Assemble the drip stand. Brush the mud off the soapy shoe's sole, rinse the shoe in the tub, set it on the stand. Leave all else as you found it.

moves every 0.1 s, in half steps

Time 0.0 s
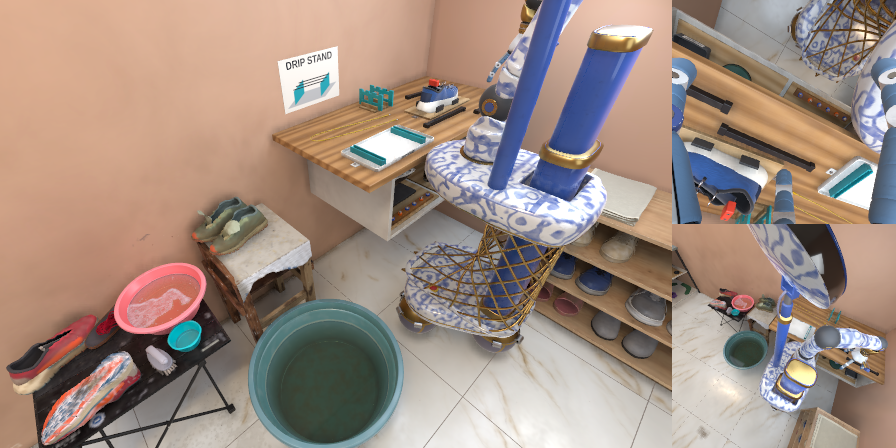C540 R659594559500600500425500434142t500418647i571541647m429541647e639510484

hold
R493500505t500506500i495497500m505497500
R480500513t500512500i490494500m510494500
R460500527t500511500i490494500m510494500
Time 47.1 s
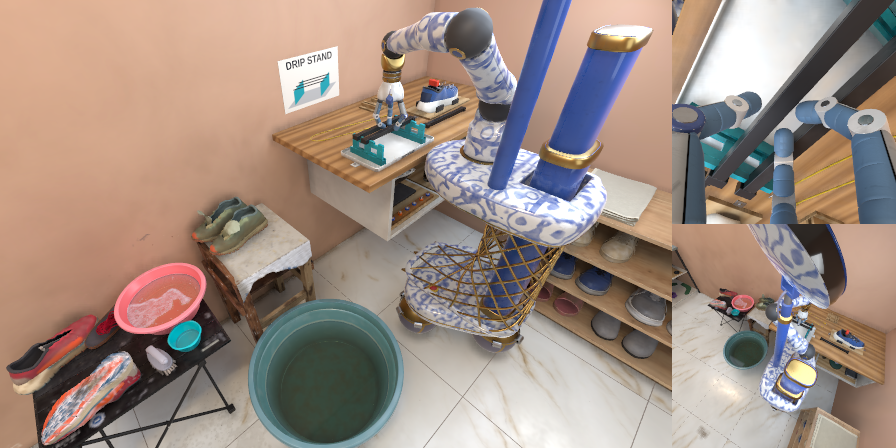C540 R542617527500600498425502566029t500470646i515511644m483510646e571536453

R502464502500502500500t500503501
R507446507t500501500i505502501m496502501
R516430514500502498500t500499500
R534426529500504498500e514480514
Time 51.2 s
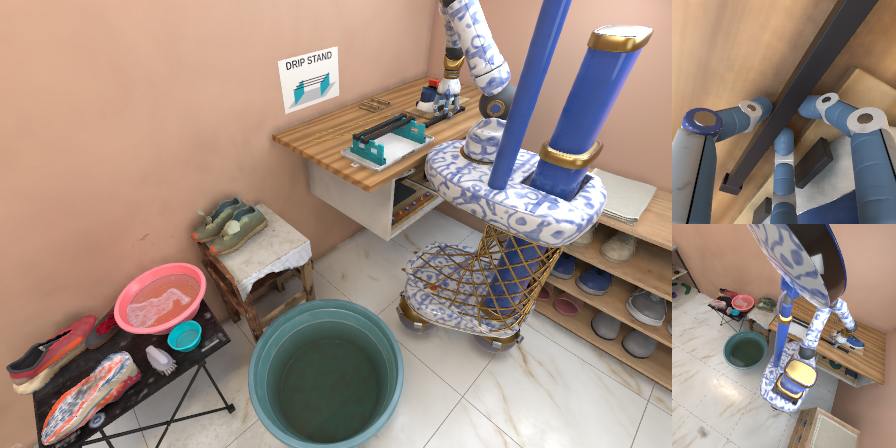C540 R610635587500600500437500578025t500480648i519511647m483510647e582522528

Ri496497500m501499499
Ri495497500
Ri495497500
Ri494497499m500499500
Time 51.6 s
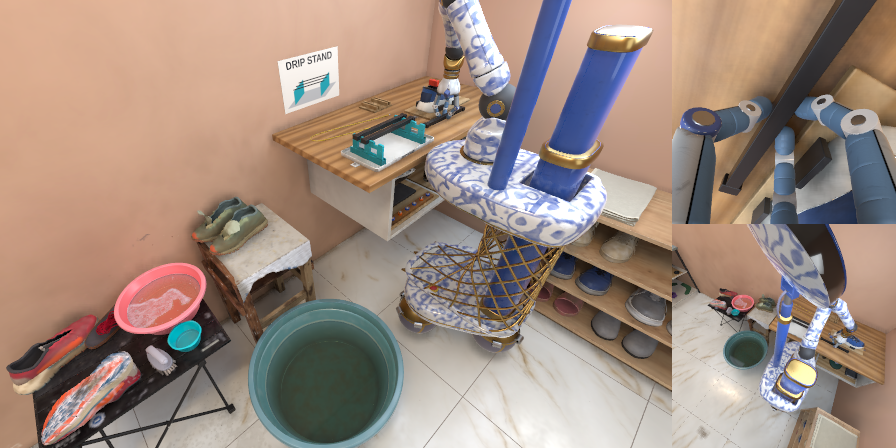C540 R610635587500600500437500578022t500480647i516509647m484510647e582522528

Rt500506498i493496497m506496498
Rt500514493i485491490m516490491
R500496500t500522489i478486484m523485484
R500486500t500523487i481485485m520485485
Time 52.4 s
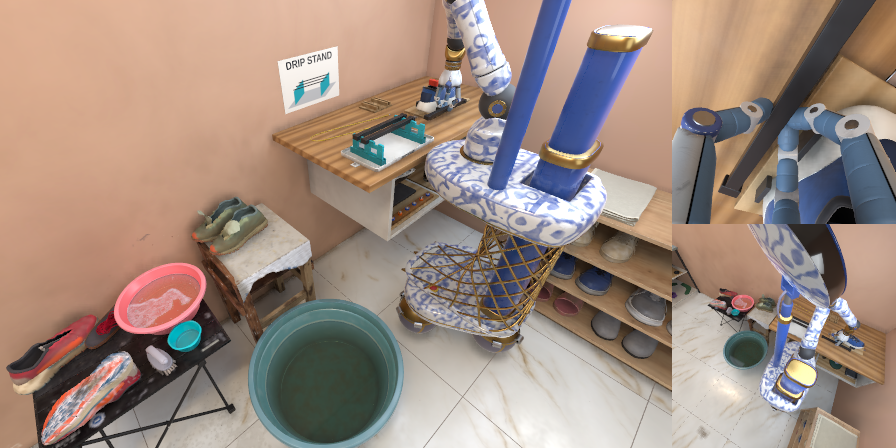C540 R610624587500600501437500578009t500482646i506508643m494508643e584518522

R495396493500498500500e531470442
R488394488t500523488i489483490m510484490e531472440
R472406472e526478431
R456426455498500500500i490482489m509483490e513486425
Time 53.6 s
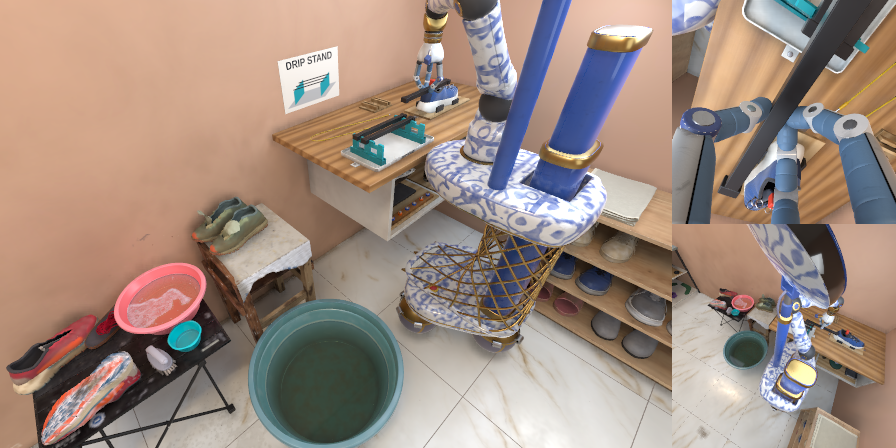C540 R579596555500600501435499576009t500481647i506507644m494507643e578521471

R421502414
R423502414498498500500t500525486i495481491m505483492
R426502413
R428508413i496481492
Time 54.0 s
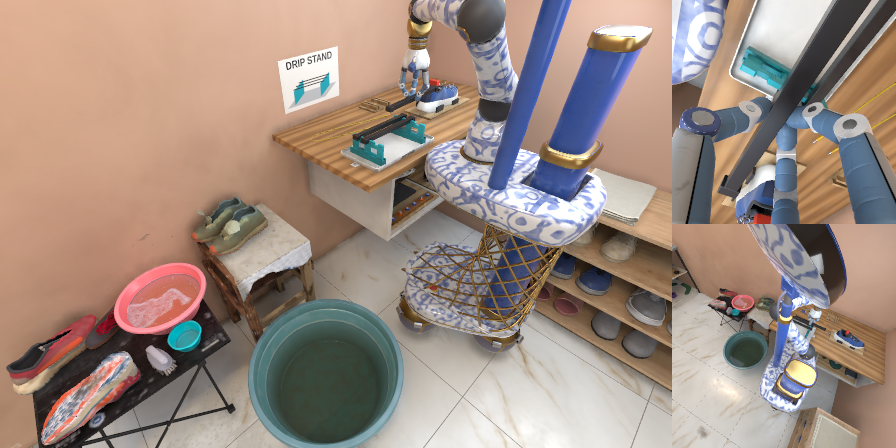C540 R561596535501600501435500576009t500480647i506506644m494506643e577530454

R435526418i496482492m504482492
R443544429498498502500
R461558450e497534465
R476560468
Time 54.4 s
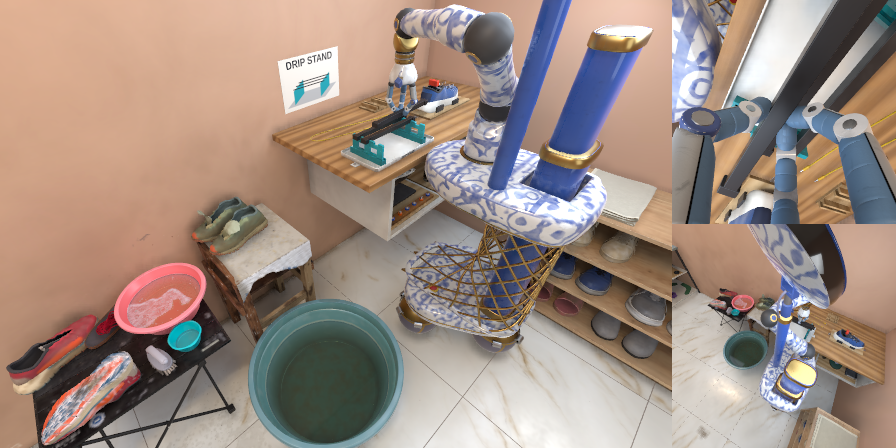C540 R550604521501600501434500575009t500480647i506506644m494506643e579538444

R488546486
R497526495
R500510500t500526485m504482493
hold
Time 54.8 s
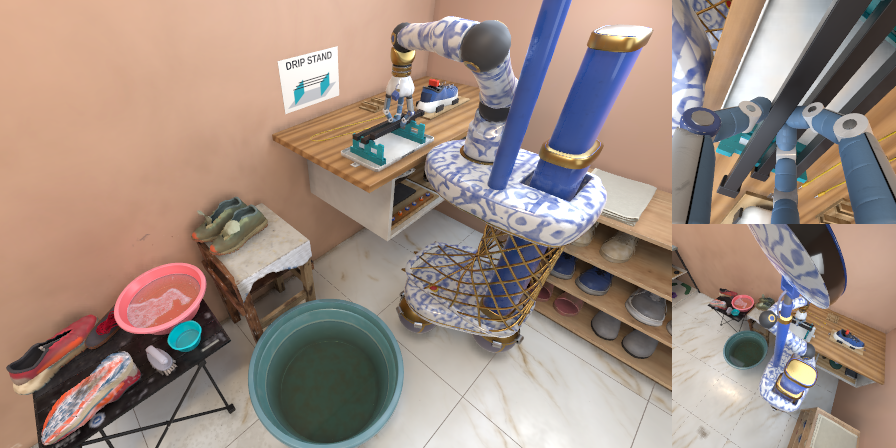C540 R548611519501600500434500575009t500480647i506506644m494506643e577541443

hold
hold
R500504500
R502508500
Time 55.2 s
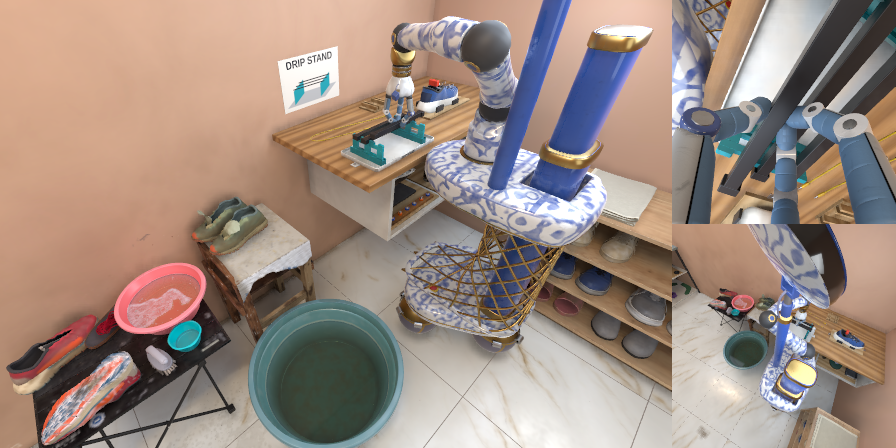C540 R548611519500600500434500575009t500480647i506506644m494506643e577541443

R502514500
R502520500500502500500
R502522500
R502522498498502500500
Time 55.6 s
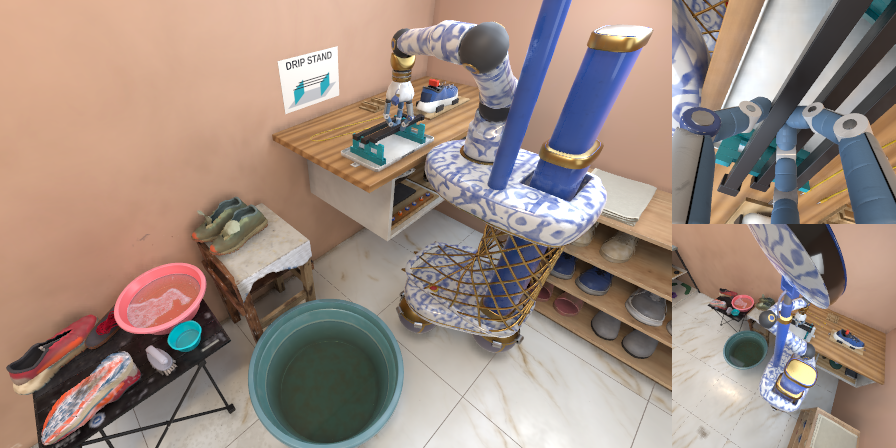C540 R548615519501600500435500576009t500480647i506506644m494506643e577541443

R500520500
R500516500t500527484i497482493
R500512500
R500508500
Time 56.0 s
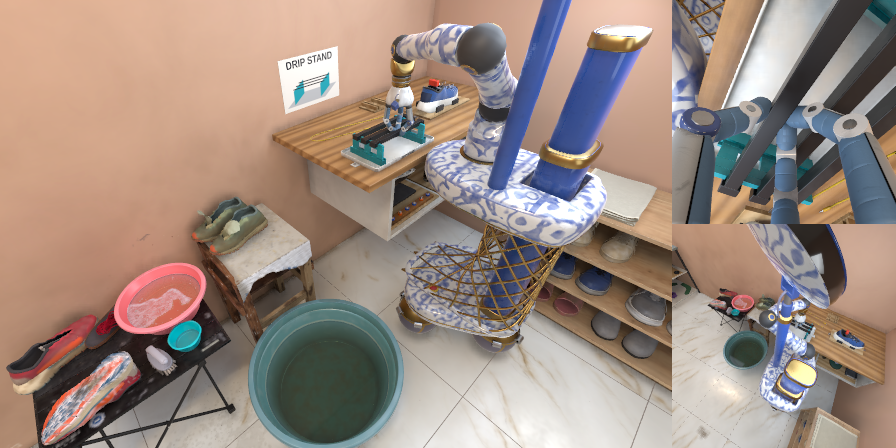C540 R549619519501600499435501576009t500480647i506506644m494506643e576542443

hold
hold
R500500500t500514494i497493497m504493497
R500498500t500500501i499500500m501500500
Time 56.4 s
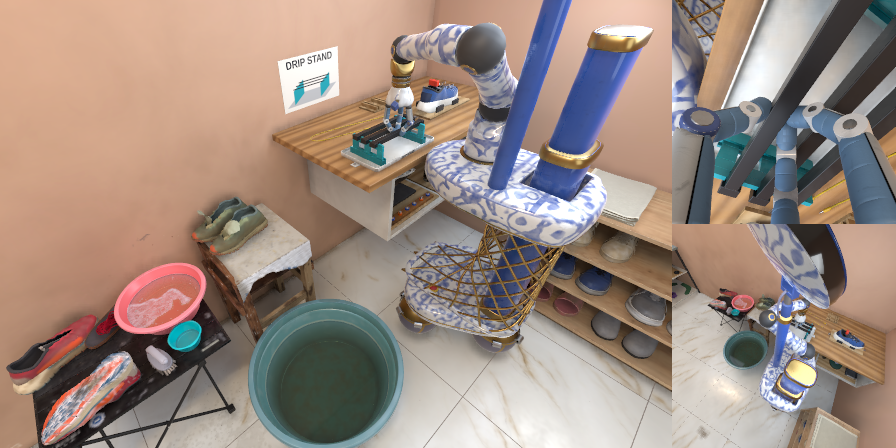C540 R549619519501600499435501576009t500480646i507506644m494507644e575542443

R500498500t500499500i501500500m499500500
Rt500499500i502500500m498500500
Rt500499499i502500500m498500500
Rt500498499i503501500m497501500
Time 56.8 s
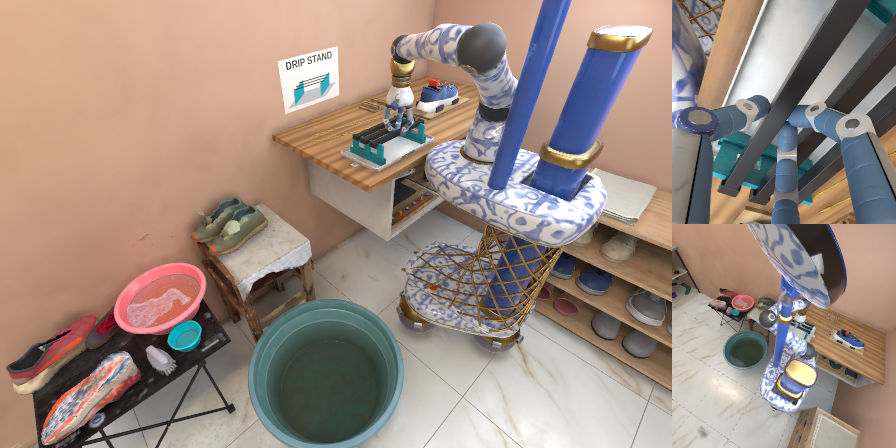C540 R548619519501600499435501576013t500478647i508508644m493508644e576542443

Rt500493499i512505501m488505501
Rt500493500i513505502m487505502
Rt500497500e520470513
Rt500501500m494502501e546432535
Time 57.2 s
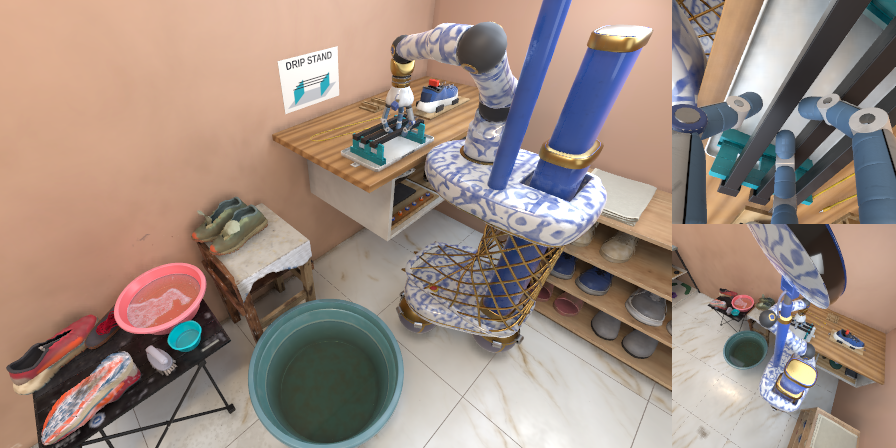C540 R548619519501600499435501576034t500471646i520512646m481512646e577540444

Rt500503500e559414551
Re562418561
Ri501500500e559426567
Re556434573
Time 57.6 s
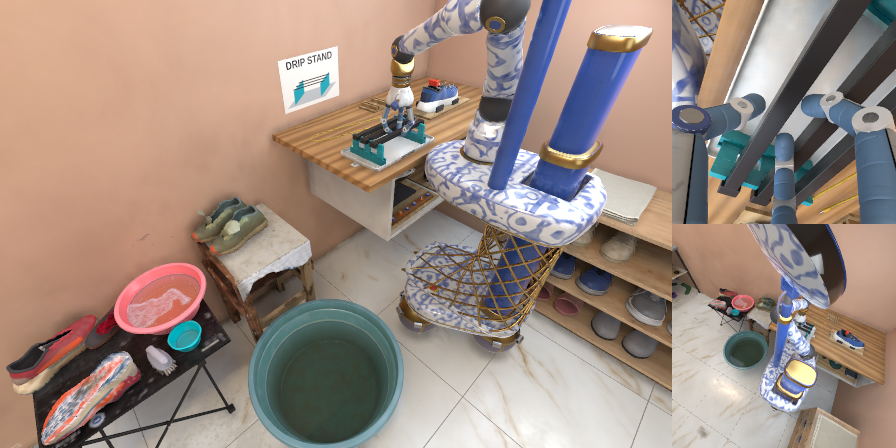C540 R549619519501600499435501576035t500474646i521513646m478513646e589523456

Re554442576
Re551452578
Re547458580
Re543466583
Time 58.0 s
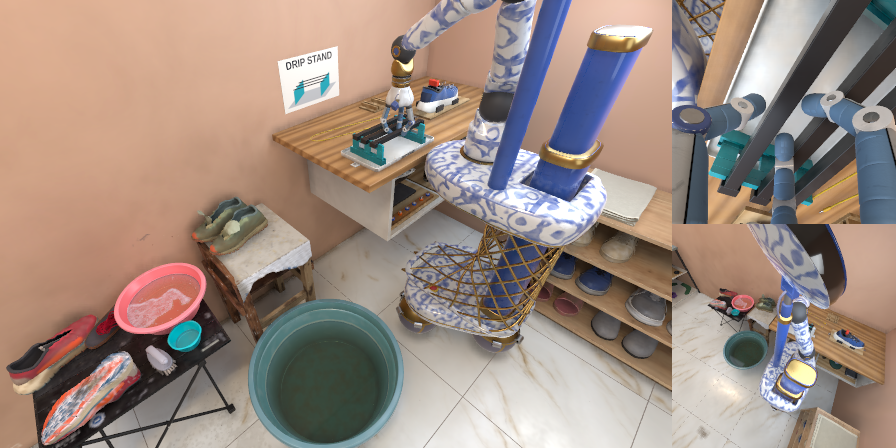C540 R549619519501600499435501576035t500474646i522513646m478513646e599512473

Re541472583
Re537480582
R500500500e533486581
Re529490577
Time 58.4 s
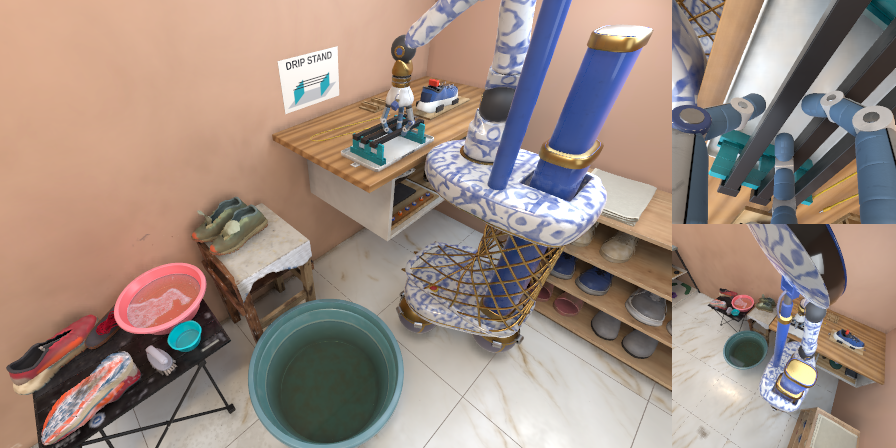C540 R548619519501600499435501576035t500474646i522513646m478513646e607507490

Re520496557
hold
Rm500500501e506500515
hold
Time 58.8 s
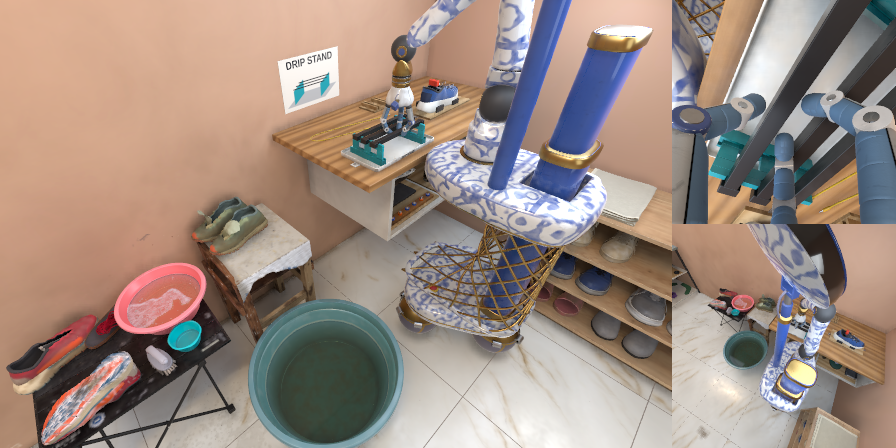C540 R548619519501600500435501576035t500474646i522512646m478513646e610507498

hold
hold
R500494500t500497500i503502500m497501500e507498507
R500486500t500493500i506504500m494503500e512498512
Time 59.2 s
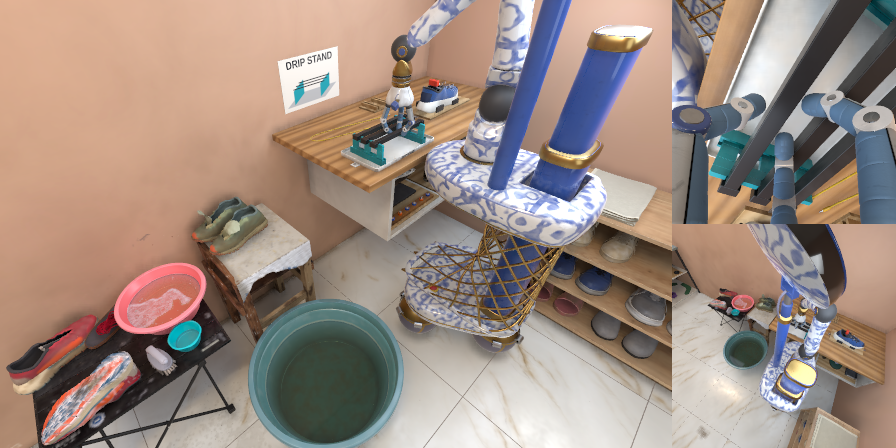C540 R548619519501600500435501576036t500474646i522513646m478513647e610507499

R500472500e522498513
R498460500500496500500
R491448491500488500500
R486440484500480500500
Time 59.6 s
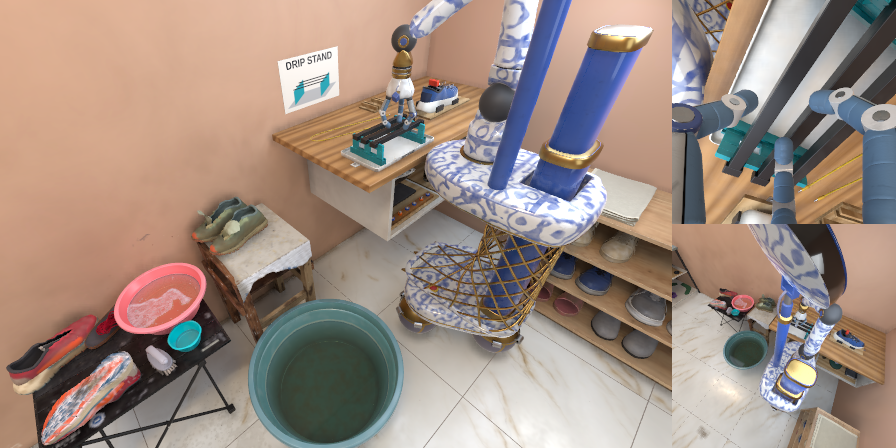C540 R548611518501600500432501573049t500467646i528516646m472516647e616506503

R477430477500472500500
R474424472500466500500
R470422467500462500500
R470424467500462500500
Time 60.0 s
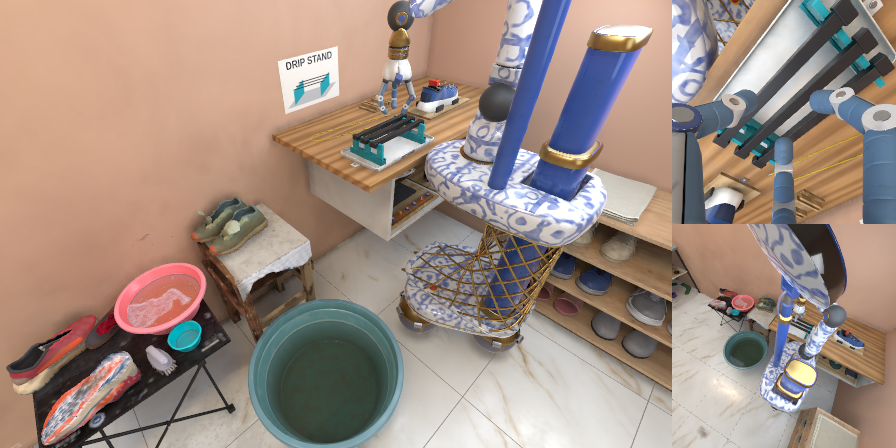C540 R543595513500600500417500556049t500467646i528516646m472516647e619507505

R473434474500462500500
R479450479500460500500
R488470488498460500500
R495488495498462500500
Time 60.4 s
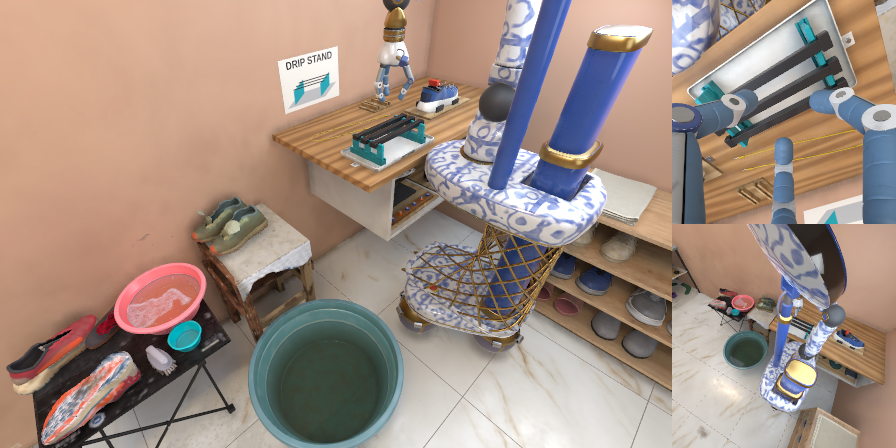C540 R538584508500600500405500531049t500467646i528516646m472516647e618506504

R498496498500460500500
R500500500500456500500
R500500500500444500500e501502510
R500500500500432500500
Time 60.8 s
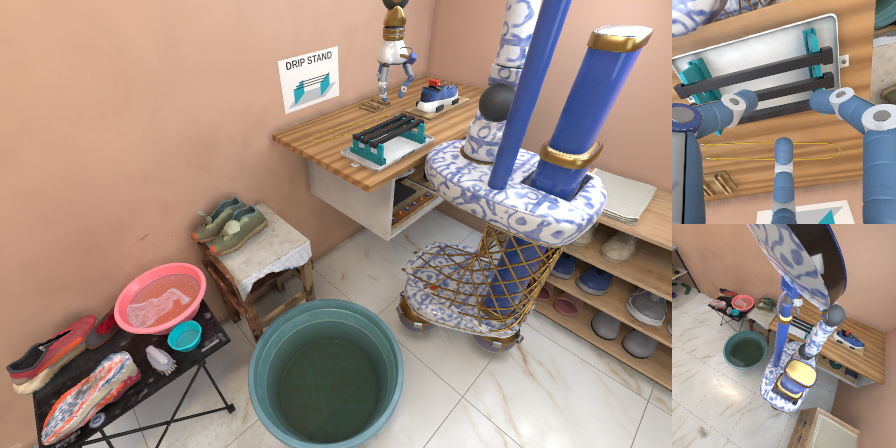C540 R538584508500600500400500498049t500467646i528516646m472516647e618507504

R500500500500420500500
R502500500500412500500
R500500500500408500500
R500500500502408500500
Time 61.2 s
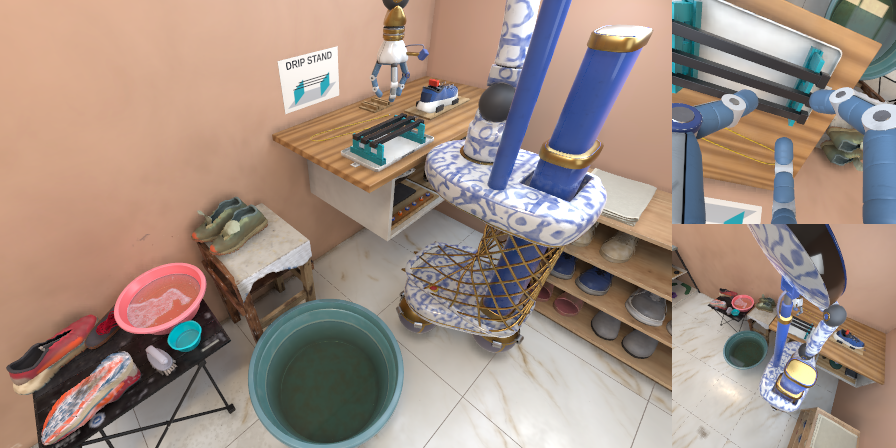C540 R538584508500600500415500448049t500467646i528516646m472516647e618507506

R500500500502408500500
R502500500500408500500e502502514
R500500500500408500500
R500500500500410500500
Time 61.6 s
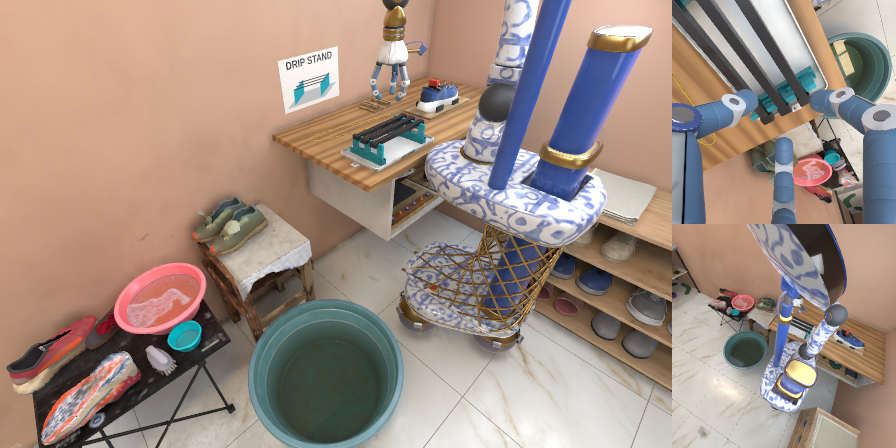C540 R538584508500600500473500404049t500467646i528516646m472516647e618507508

R500500500500412500500
R500500500500418500500e502502516
R500500500500438500500
R500500500500460500500
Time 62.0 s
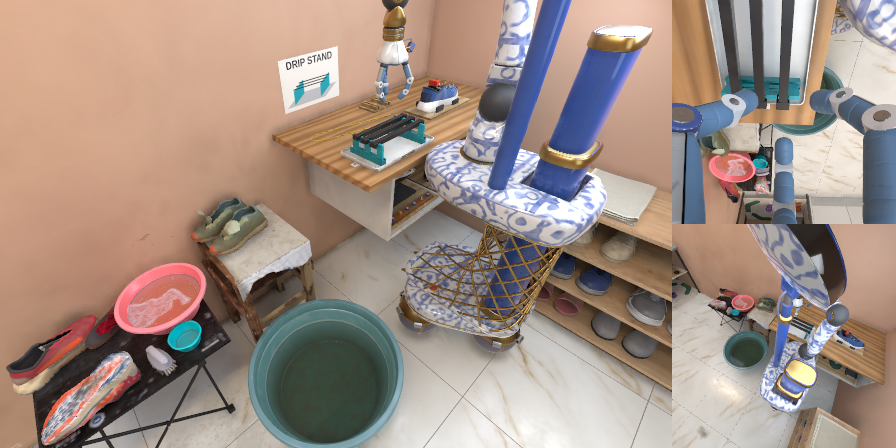C540 R538584508501600500528500404049t500467646i528516646m472516647e618507510

R500498500500482502500
hold
R500500500500500500500
R500500500
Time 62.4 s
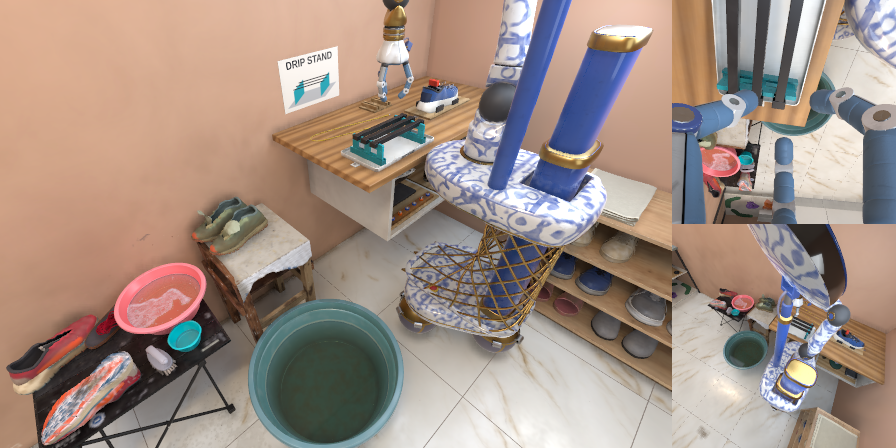C540 R538584508500600500536500407049t500467646i528516646m472516647e618508511

hold
hold
hold
hold
B497502499
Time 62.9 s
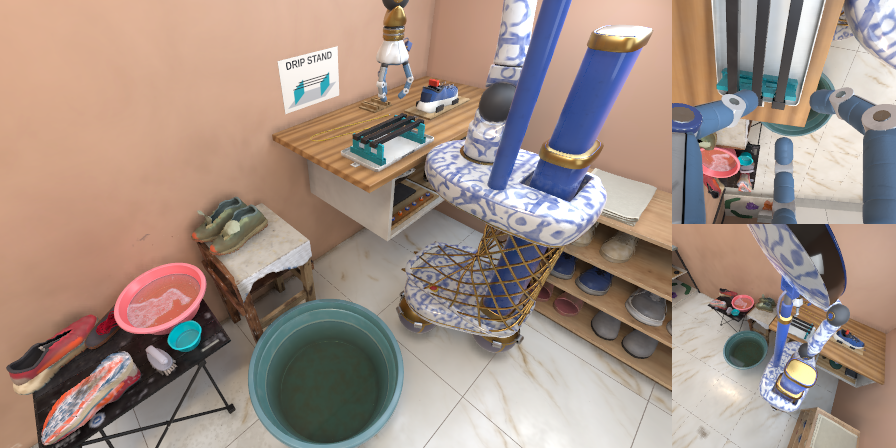C540 R538584508500600500536500407049t500467646i528516646m472516647e618508511

B494504498
B490507497
B487509496
B484511494
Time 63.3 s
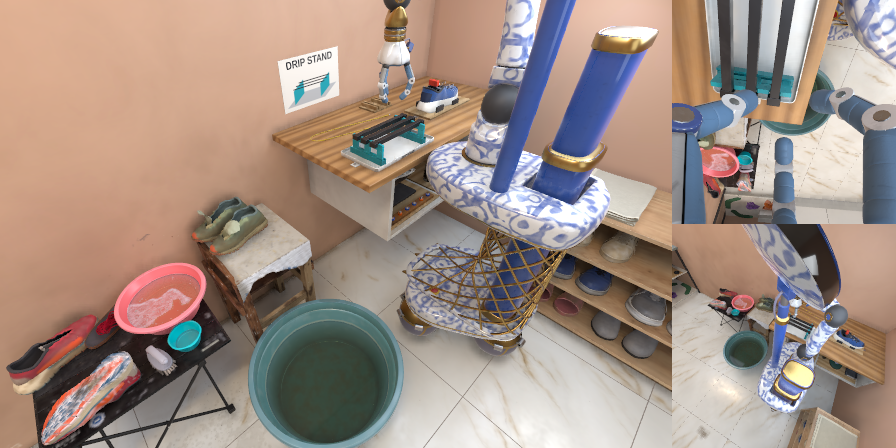C540 R539584505500600500536500407049t500467646i528516646m472516647e619508506

B481513493
B478515492
B475517492
B472519491
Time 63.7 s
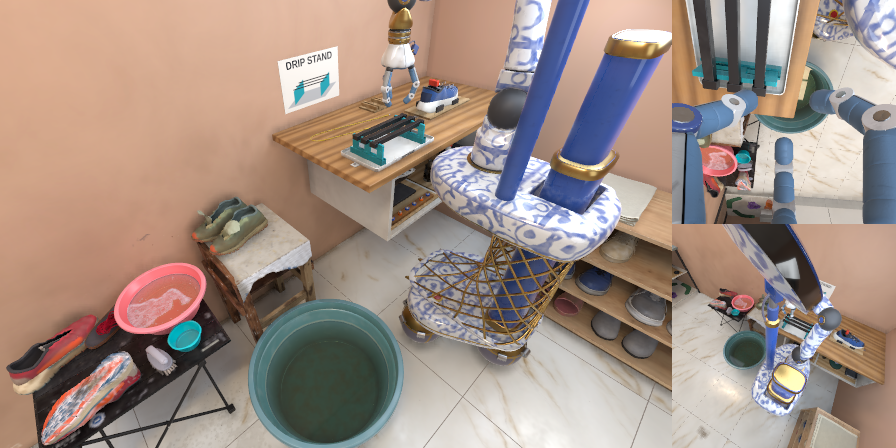C540 R541584496500600500533500406049t500467646i528516646m472516647e621508496

B469521490
B467523488
B465525488
B463526487
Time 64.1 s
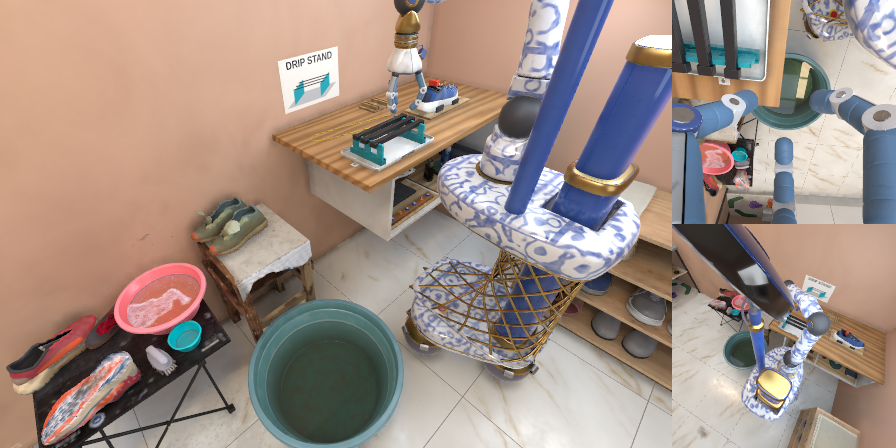C540 R543584482500600500530500405049t500467646i528516646m472516647e623508480

B461527487
B459528486
B458529486
B457530485
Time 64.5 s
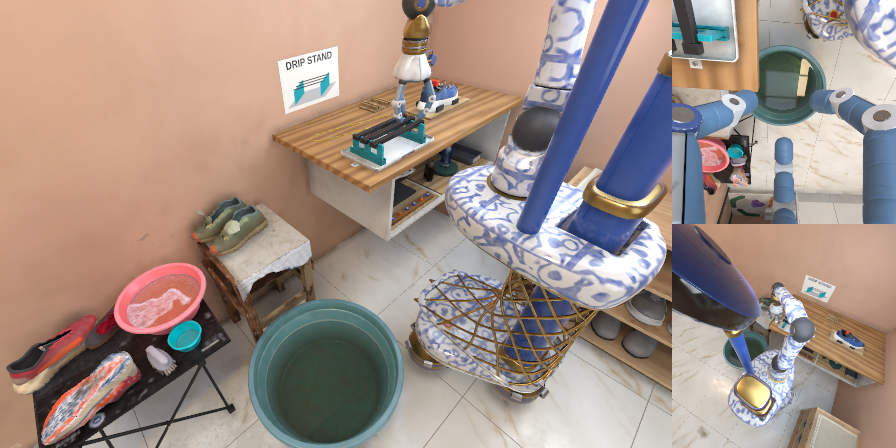C540 R546584465500600500526500404049t500467646i528516646m472516647e625508460

B456531485
B455532484
B455532484
B455532485
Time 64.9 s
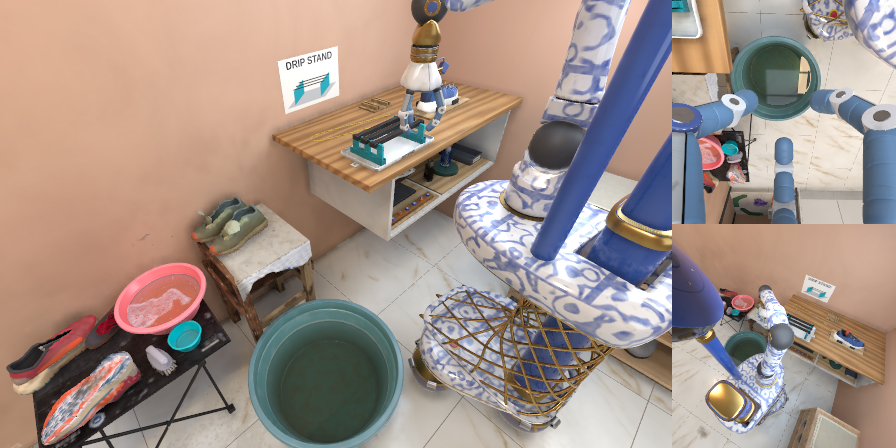C540 R547584449500600500523500403049t500467646i528516646m472516647e627508437

B454531485
B454531485
B455531484
B456531485
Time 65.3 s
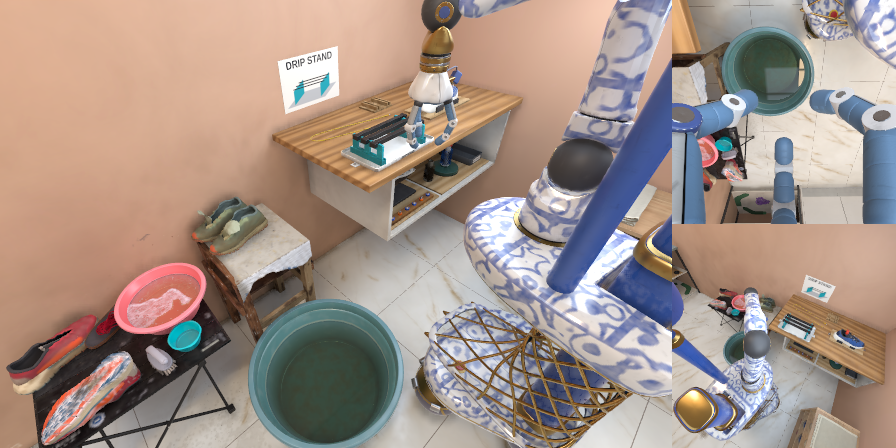C540 R548584427500600500518500402049t500467646i528516646m472516647e627508415

B458530485
B459529486
B460528486
B461527487
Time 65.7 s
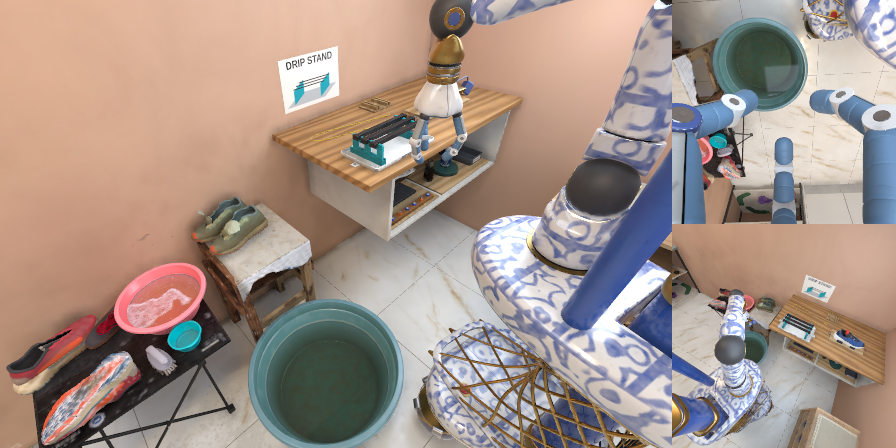C540 R548584410500600500514500401049t500467646i528516646m472516647e627508394

B463526487
B465524488
B468522489
B470521490
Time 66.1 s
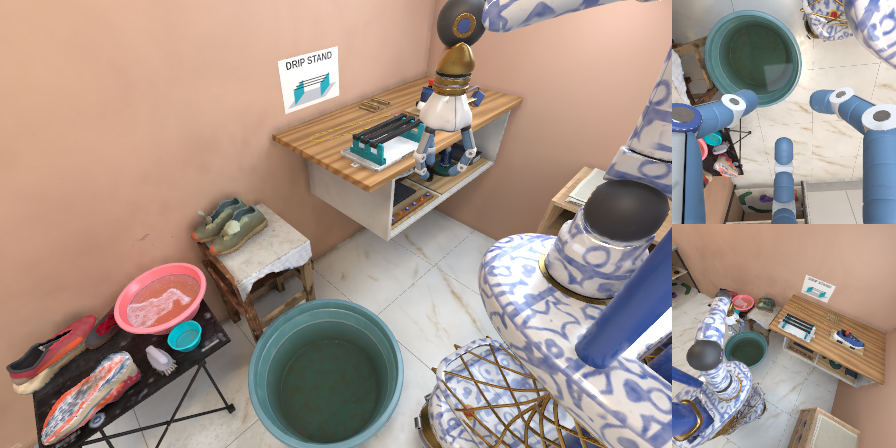C540 R548584395500600500510500401049t500467646i528516646m472516647e626508376

B473519491
B475517492
B478515493
B481513493
